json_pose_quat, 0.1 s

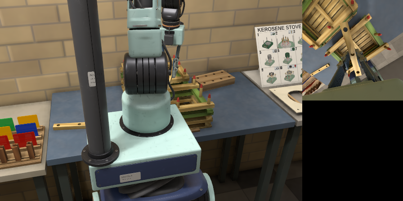R 397 -171 211, 1 0 -100, -42 -91 -1, 23. Base. Camera -652 138 726, 84 -19 -51, -22 -98 -1
{"arm": {"position": [0.397, -0.171, 0.211], "rotation": [0.003, -0.976, 0.216, -0.003], "gripper": 0.023}, "base": [0.000, 0.000, 0.000]}

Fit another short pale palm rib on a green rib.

{"arm": {"position": [0.388, -0.218, 0.210], "rotation": [-0.001, -0.991, 0.134, -0.003], "gripper": 0.000}}
